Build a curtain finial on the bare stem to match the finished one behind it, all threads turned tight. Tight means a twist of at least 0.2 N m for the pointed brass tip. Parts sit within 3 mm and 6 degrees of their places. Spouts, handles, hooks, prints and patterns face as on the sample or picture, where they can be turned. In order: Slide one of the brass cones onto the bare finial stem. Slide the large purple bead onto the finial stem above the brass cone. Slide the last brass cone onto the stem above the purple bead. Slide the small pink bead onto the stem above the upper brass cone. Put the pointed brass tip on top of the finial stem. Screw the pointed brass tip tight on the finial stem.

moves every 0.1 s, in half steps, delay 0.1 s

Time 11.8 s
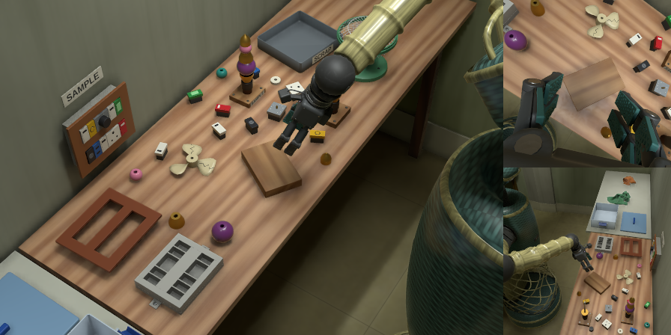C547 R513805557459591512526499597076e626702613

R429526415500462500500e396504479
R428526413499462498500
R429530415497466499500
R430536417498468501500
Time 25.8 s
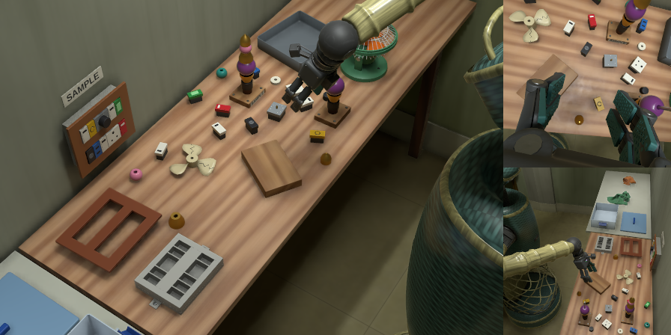C547 R522796585470591528567499575072e643701613

R418514431501476502500
R417516433501474502500
R416520436499474503500
R418522440499474503500
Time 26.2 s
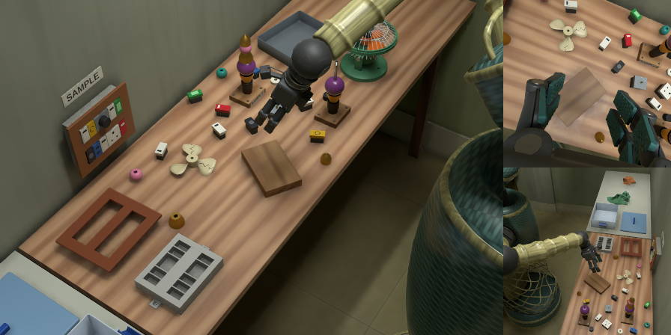C547 R504799570465591522552499586072e621697609

R419524437499474503500
R419526437501476502500e410518482
R417526438501476502500
R418528440498476501500
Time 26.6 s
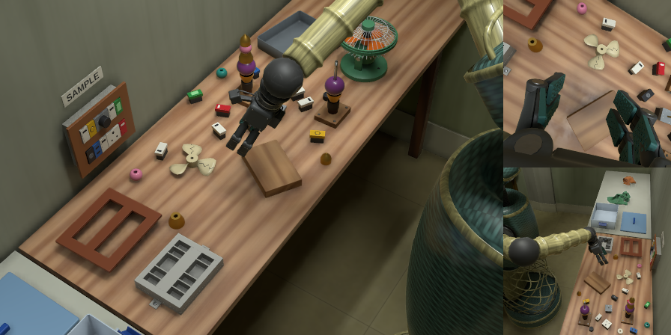C547 R486804556461591515535499594072e600698605

R418530440499478503500
R418532441499478503500
R418534441499480503500
R419538443501482502500
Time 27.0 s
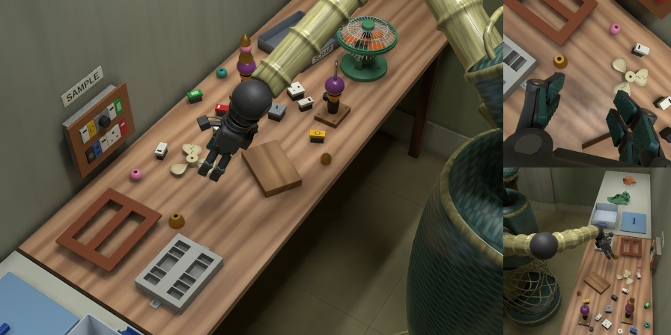C547 R468810543459591508518500598072e580703599

R421544447501484502500
R425552452499490503500
R439558465499494503500
R462562483
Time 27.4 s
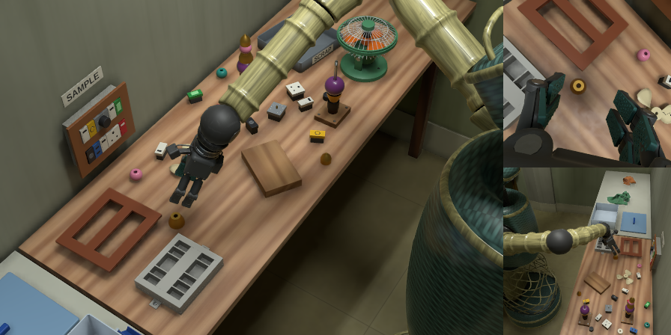C547 R450820531458591503508500600072e562712591

R481548497
R493524503
hold
hold
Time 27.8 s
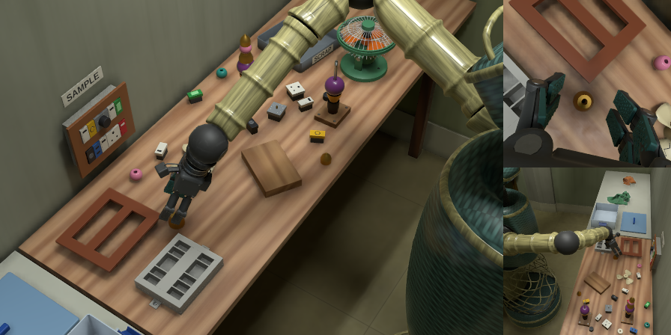C547 R445830529457590503506500600072e555718588

hold
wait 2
R503502501
hold
hold
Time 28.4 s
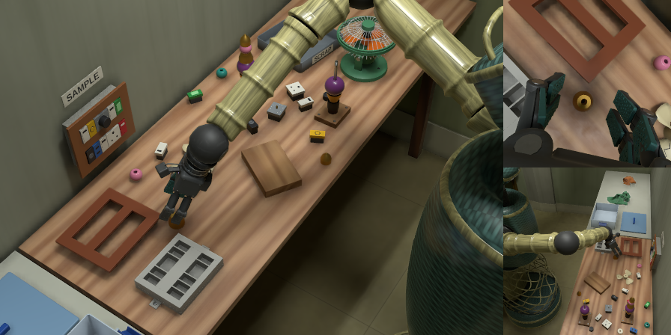C547 R445830529457590503506500600072e555718588

hold
R496518500500494500484
R491538499500490500500
R489546500500490500500
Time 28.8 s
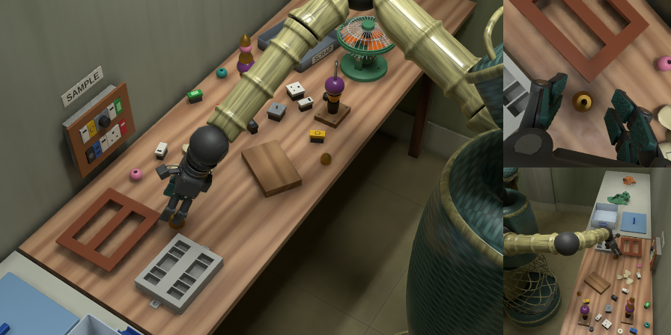C547 R445833529457590501503500600057e554719589

R489538500500492500500
R494530501
R496522500
hold
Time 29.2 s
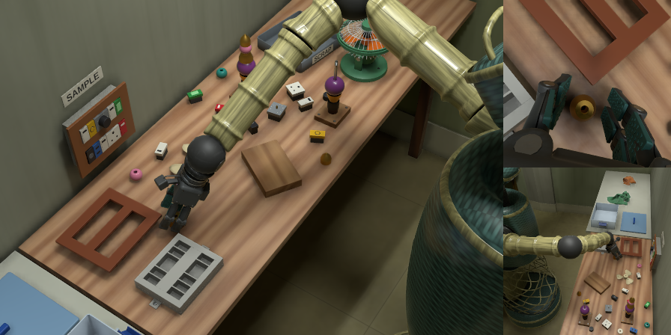C547 R443841529457590499499500600056e551725589

R500502500
hold
hold
R500500500500498500477
hold
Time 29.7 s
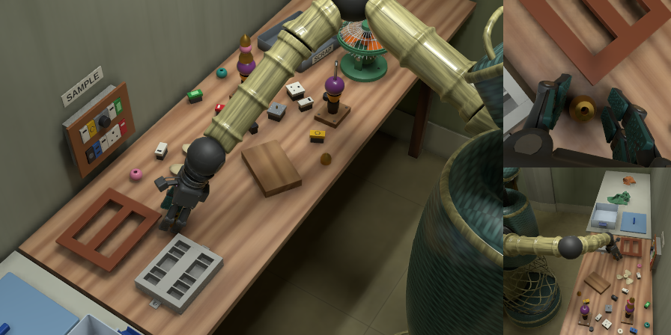C547 R443842529457590499499500600056e551726589

hold
hold
R500494500
R503466501
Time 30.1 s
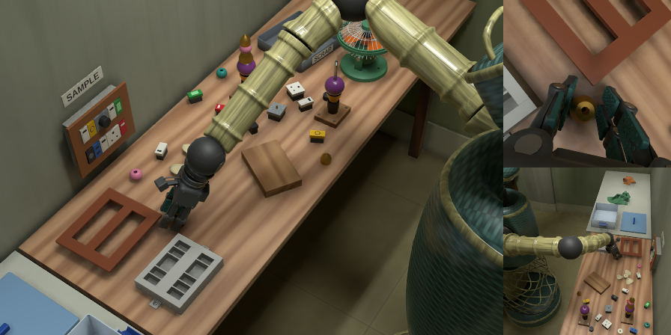C547 R443842529457590499498500600039e551726589

R509434507
R530418520500502500500
R552426534500506500500
R569444549500512500500
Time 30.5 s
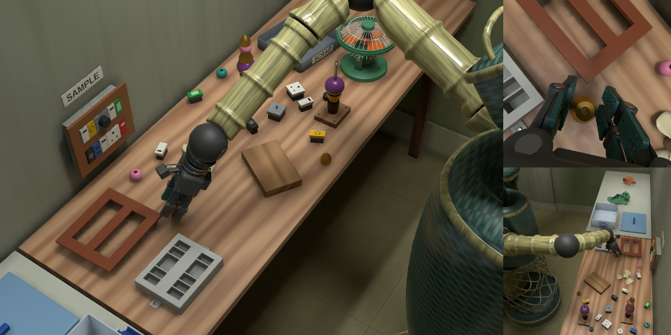C547 R446831531457590499499500600039e557719591

R579464553500516500500
R586482554500518500500e576476541
R589492556499520498500e576484541
R586492559501522497500e576484535
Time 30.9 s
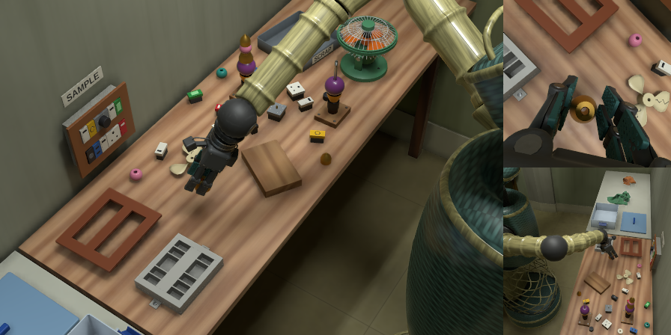C547 R462822542456590504510500600039e574711600

R584490560501524497500e580482533
R585484562499524498500
R584480564500526500500
R580478566502526499500
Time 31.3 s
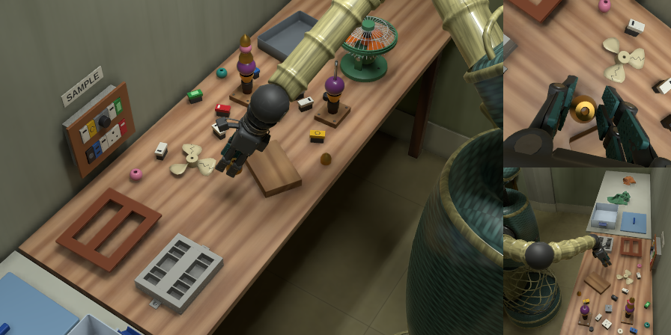C547 R481819555458590511526500596039e592707607

R578474567501526497500
R576472565499528498500
R577470567499528498500
R575466568502526499500
